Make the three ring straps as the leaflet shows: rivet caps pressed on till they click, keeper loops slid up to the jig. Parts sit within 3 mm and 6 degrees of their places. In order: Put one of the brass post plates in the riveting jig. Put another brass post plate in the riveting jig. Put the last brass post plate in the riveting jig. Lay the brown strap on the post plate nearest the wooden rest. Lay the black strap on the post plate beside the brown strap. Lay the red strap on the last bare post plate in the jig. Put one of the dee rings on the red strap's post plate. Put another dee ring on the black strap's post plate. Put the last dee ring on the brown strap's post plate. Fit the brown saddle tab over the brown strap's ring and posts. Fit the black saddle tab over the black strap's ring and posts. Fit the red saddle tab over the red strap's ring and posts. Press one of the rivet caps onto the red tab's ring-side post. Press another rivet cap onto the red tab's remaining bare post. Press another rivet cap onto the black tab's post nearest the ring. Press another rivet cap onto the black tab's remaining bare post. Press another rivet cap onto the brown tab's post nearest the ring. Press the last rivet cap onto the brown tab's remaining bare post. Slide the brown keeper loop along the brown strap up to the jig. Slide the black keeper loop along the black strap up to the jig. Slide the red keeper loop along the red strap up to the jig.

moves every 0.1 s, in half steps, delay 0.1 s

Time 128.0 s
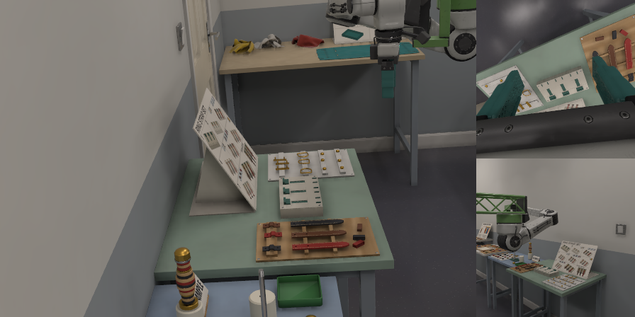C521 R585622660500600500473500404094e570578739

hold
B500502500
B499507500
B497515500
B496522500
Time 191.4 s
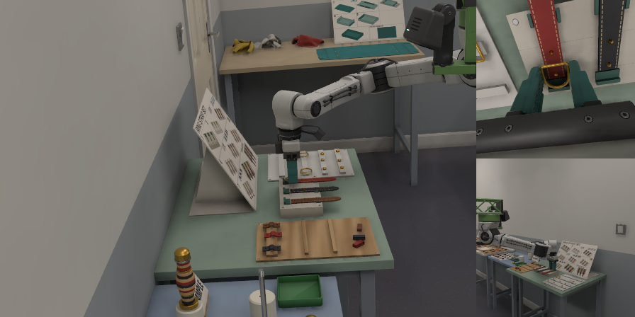C521 R522695697500600500496500400038e596632740

hold
hold
R500500500500500500508
hold
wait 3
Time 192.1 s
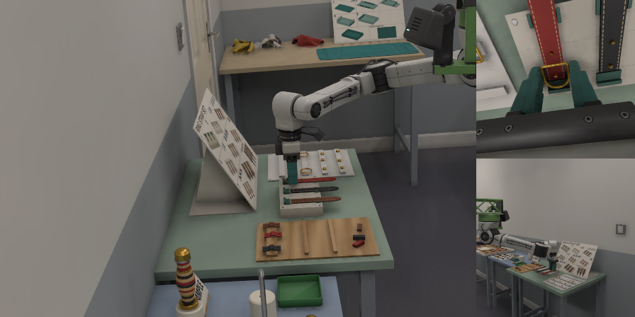C521 R522695697500600500496500400040e596633740

hold
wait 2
R501484502
R502470506
R506466528500490500500
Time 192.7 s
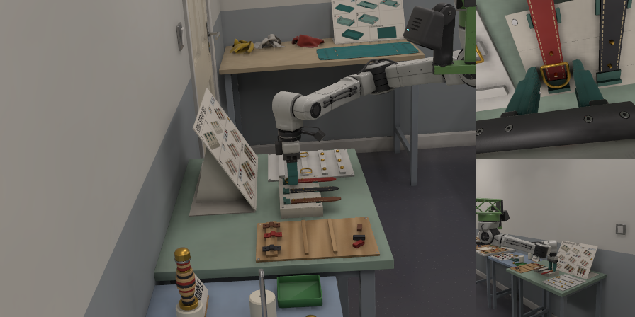C521 R522695697500600500496500400046e596633740

R511472552500474500500
R514480574500452500500e535472531
R515490585500432500500e538472532
R517496594500422500500e542476531
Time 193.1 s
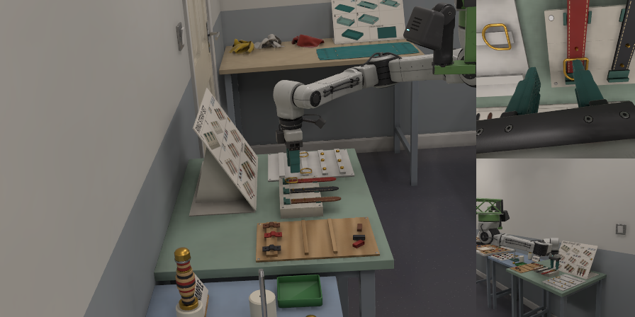C521 R524689707500600500514500401046e601628745

R518500593500420500500e543482528
R517498594500420500500e543482525
R518500593500420500500e538482522
R517500594501420502500
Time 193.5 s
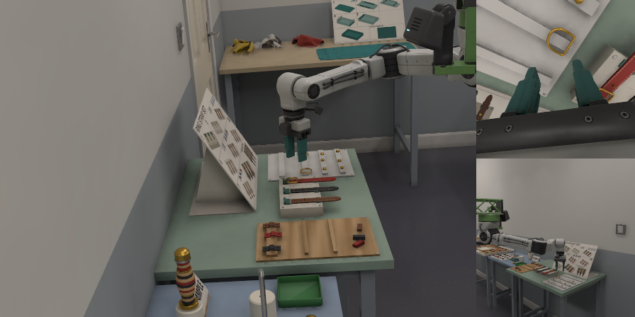C521 R528688726500600499565499424046e610624751

R517502594501420502500
R518504593502420499500
R519508590502422499500
R517516584500430500500e520496507
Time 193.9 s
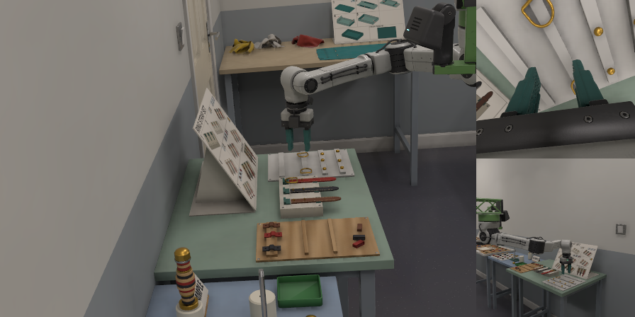C521 R531689746500600500596500472046e617622754

R514522574500442500500e511500505
R509524550501464502500e507506502
R503524525501484502500
R501514509
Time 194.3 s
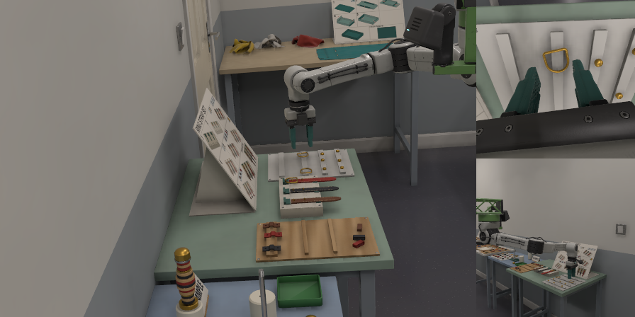C521 R535693761500600499599500512046e619622755

hold
hold
R500514500
R500526500
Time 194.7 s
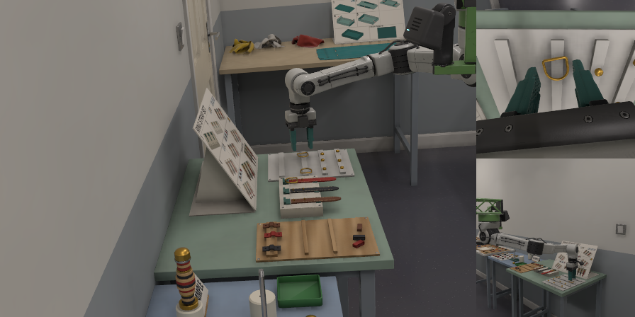C521 R535695762500600500599500514046e620623755

R499528498
R500518500
R502510499
hold
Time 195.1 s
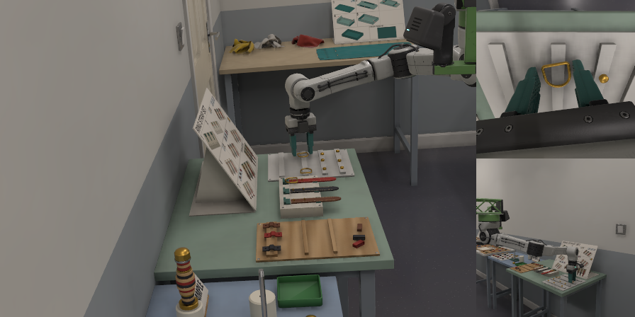C521 R535700762500600500599500514046e619626754

R500500500
hold
hold
R502500499500500500489
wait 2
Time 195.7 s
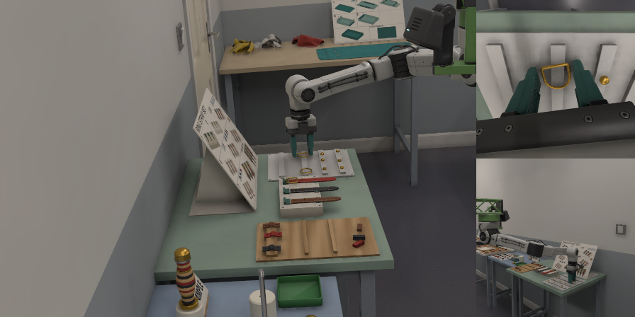C521 R535701762500600500599500514046e619626754

R500498500
hold
hold
R500492500
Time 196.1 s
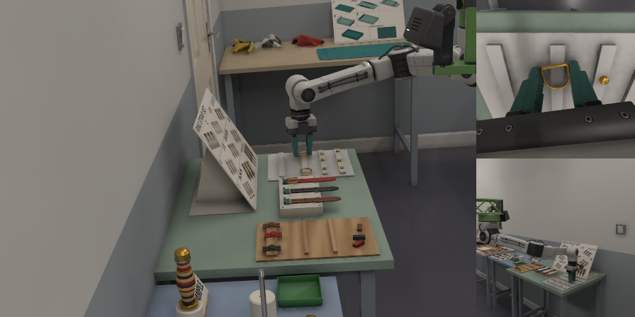C521 R535701762500600500599500514038e619626754

R499482498
R498468484500506500500
R495458459500516500500e495476504
R489458434500534500500e493478500
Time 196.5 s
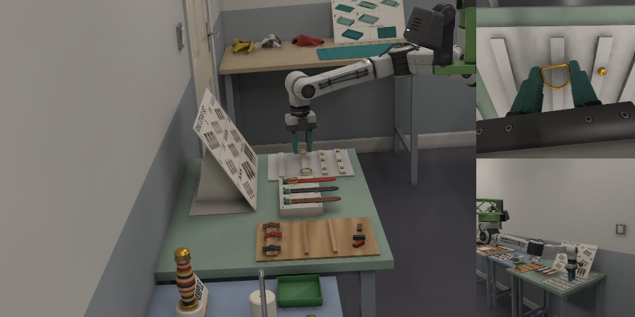C521 R534696760500600500599500511037e619625755

R487468411500552500500e485488496
R486480399500566500500e479502491
R486486396500570500500e472504488
R485492395499572498500
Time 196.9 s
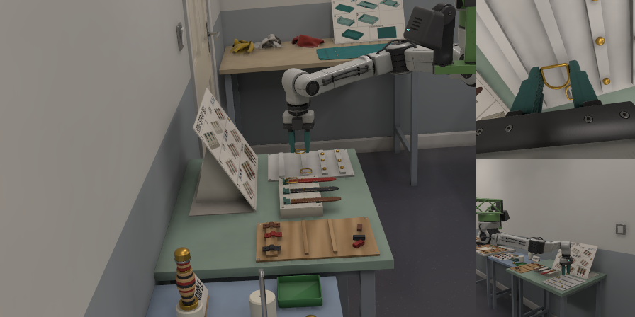C521 R531690741500600500596500472037e617622754

R485496395499572498500
R485496395500570500500
R485498395500570500500e457512475
R483500396498572501500
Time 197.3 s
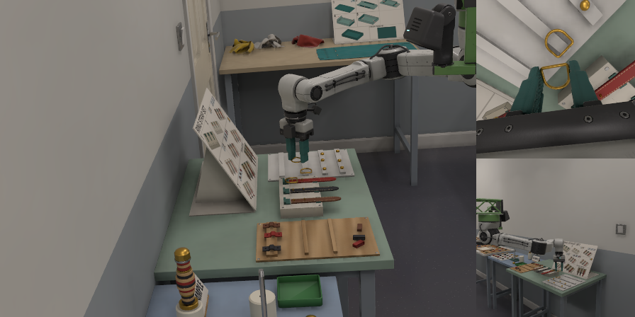C521 R528689719500600500571500429037e609625750

R485500395498572501500
R485500395500572500500
R485500395500570500500e447518457
R485502402499562498500e448514456
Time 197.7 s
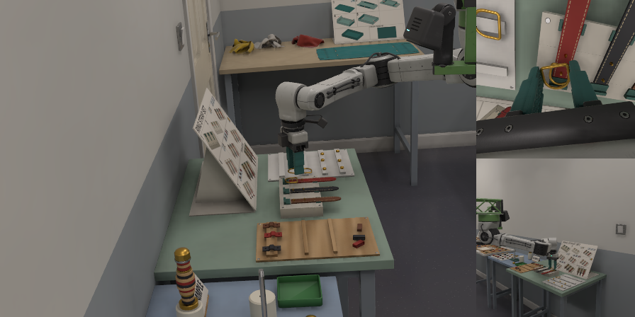C521 R524689697500600500526500403037e599629743

R487506415499546498500e454514457
R491510437500530500500e469514468
R496514461498514501500e483512480
R497512482498504501500
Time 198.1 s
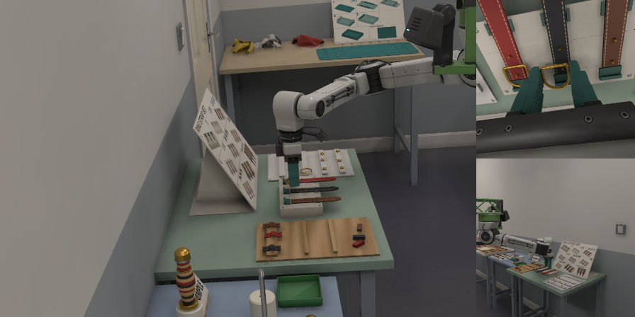C521 R522691681501600500496500400037e589632735

R498506494
hold
hold
R500508500
R502514499500502500500
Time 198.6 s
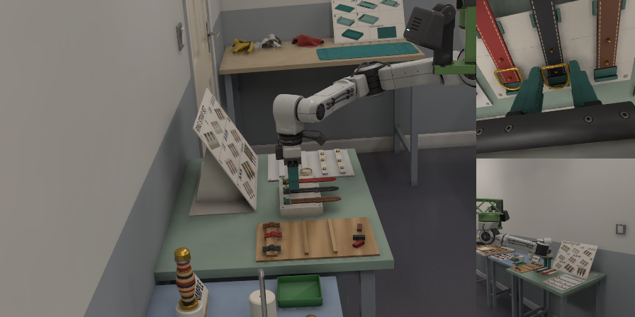C521 R521692680500600500496500400037e588633734

R502516499
R500514500
hold
R500502500
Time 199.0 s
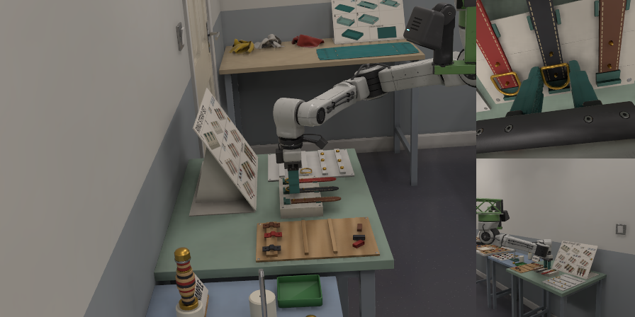C521 R521695680500600500495500400037e589635733

hold
hold
R500500500500500500509
hold
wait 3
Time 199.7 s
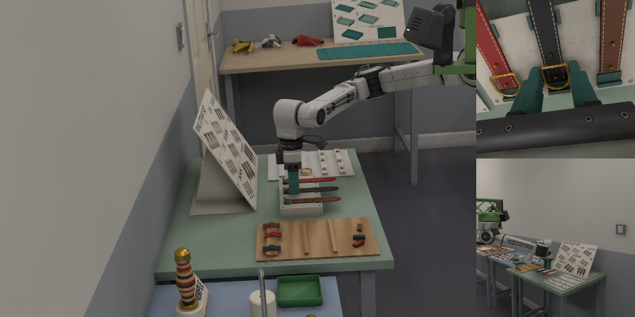C521 R521696680500600500495500400039e589635733

hold
hold
hold
R501484502
R502470506500502500500
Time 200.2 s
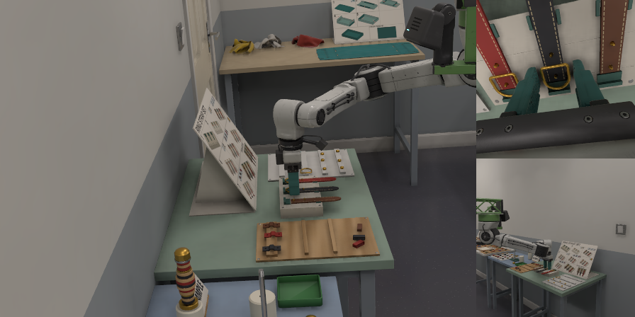C521 R521696680500600500495500400046e589635733

R508466524501516502500
R513472545500534500500
R516480563500554500500e538496534
R519490570500570500500e542502534
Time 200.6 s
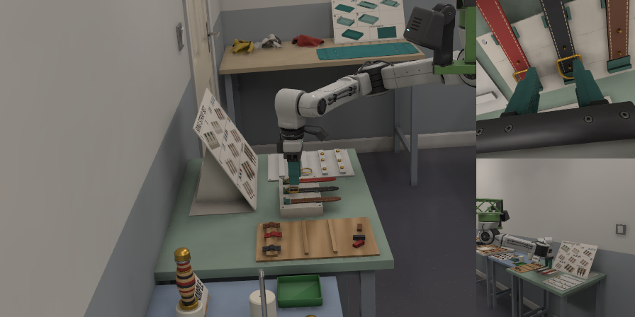C521 R523689686500600500478500402046e592633737

R520494572500578500500e545510531
R520498572500580500500e544514527
R521500573500580500500e546514526
R520502575500580500500e548514525
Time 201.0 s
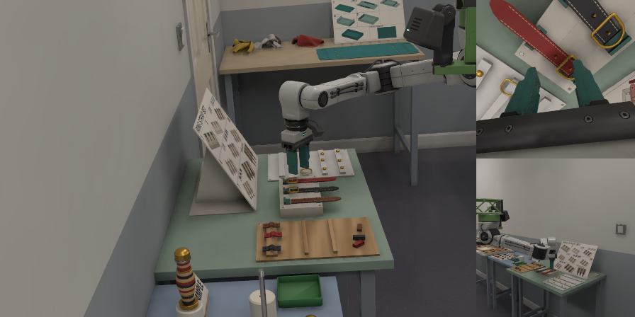C521 R527689701500600500430500429046e601635743

R519504573500580500500
R520508572500580500500
R519514570500576500500
R516524563500568500500e534520510
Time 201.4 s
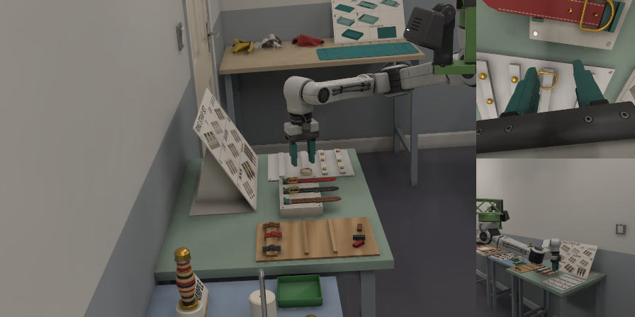C521 R532690717499600500402499479046e611639747

R511526542502544499500e524514505
R508524521502520499500
R503516508500506500500
hold
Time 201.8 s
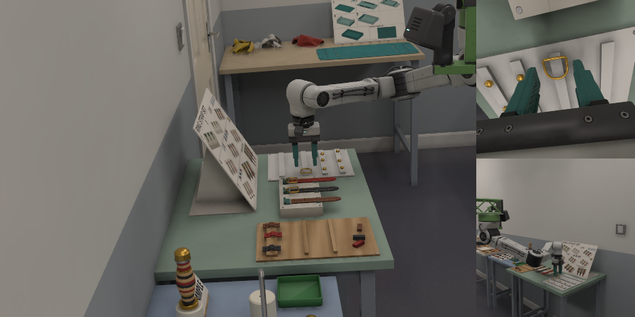C521 R534695724500600500400500507046e616642748

hold
hold
R499512498
R499524498
R502528499
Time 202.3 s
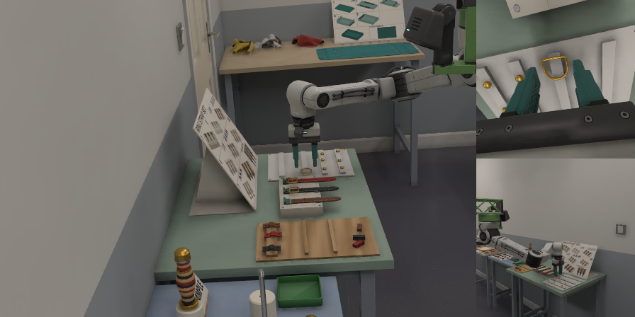C521 R534696725500600500400500507046e617643748

R502520499
R500510500
hold
hold
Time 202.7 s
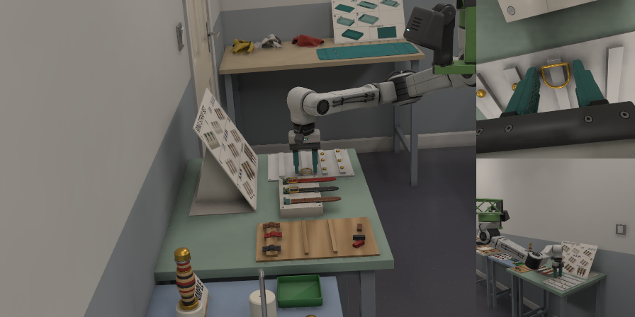C521 R534701724500600500400500507046e617646747

hold
R500500500500500500489
hold
hold
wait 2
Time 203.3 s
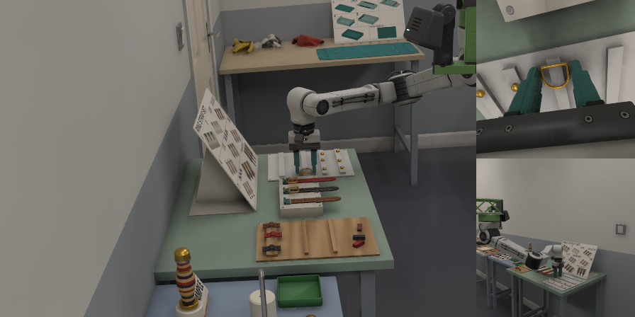C521 R534701724500600500400500507038e617646747

hold
R502490499
R500478497
R496464481500488500500
R490456453500468500500e474468502
